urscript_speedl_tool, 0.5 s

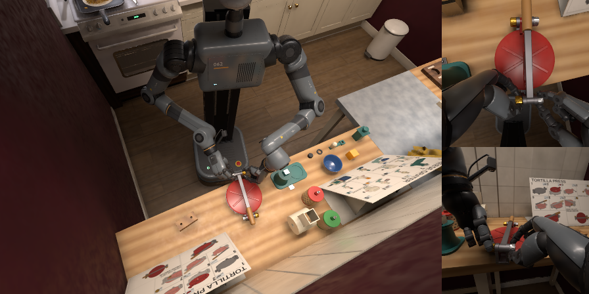R 90 1012 369, 63 74 -22, -1 -28 -96, 3, tips 16 34 123, 25 64 124, 6 44 71, -13 40 63. L 151 1010 382, -68 59 43, -38 -79 49, 3, tips 17 -35 123, 25 -65 124, 6 -44 72, -13 -40 64. Base. Camera 1070, 3 89 45, 100 -4 0

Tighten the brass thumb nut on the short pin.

speedl(in_tool([-0.001, 0.005, 0.002, 1.19, -0.39, 0.84]), a=5) # right
rq_move(255) # right
set_thumb([0.000, 0.003, -0.002]) # right
set_index([0.000, 0.000, 0.000]) # right
set_middle([0.000, 0.000, -0.009]) # right
set_ring([0.000, 0.002, -0.007]) # right
speedl(in_tool([-0.003, 0.000, 0.003, 1.21, 0.37, 0.84]), a=5) # left
rq_move(255) # left
set_thumb([0.001, -0.015, -0.005]) # left
set_index([-0.002, 0.011, -0.004]) # left
set_middle([0.000, 0.000, -0.010]) # left
set_ring([0.000, 0.000, -0.009]) # left
set_base([0.000, 0.000, 0.000])
